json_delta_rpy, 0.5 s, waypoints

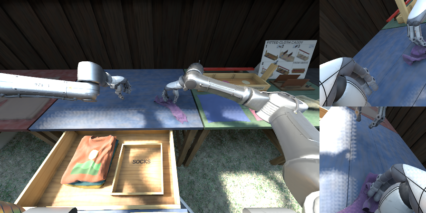R 646 -64 841, -6 1 -100, 48 88 -2, 38, tips 14 24 135, 25 77 136, 7 77 136, -12 78 131. L 622 201 908, 10 -4 -99, -93 36 -10, 35, tips 14 -25 135, 25 -76 136, 6 -76 135, -12 -77 132. Base. Head 0 45. Camera 137 1 1300, 70 0 -71, 0 -100 0

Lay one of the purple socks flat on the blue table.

{"right": {"position": {"x": 0.9, "y": 3.1, "z": 16.5}, "rotation": {"roll": -5.1, "pitch": 2.8, "yaw": -0.1}, "grip": 0.39, "thumb": {"thumb_x": 0.2, "thumb_y": -0.5, "thumb_z": 0.0}, "index": {"index_x": 0.0, "index_y": 1.3, "index_z": 0.0}, "middle": {"middle_x": 0.0, "middle_y": 0.6, "middle_z": 0.0}, "ring": {"ring_x": 0.0, "ring_y": 1.7, "ring_z": 0.0}}, "left": {"position": {"x": -0.1, "y": 0.1, "z": 0.1}, "rotation": {"roll": -0.1, "pitch": 0.1, "yaw": -0.1}, "thumb": {"thumb_x": 0.1, "thumb_y": 0.2, "thumb_z": 0.0}}, "base": {"forward": 0.1, "left": 0.1, "turn_left": 0.0}, "head": {"pan": -0.2, "tilt": -0.1}}
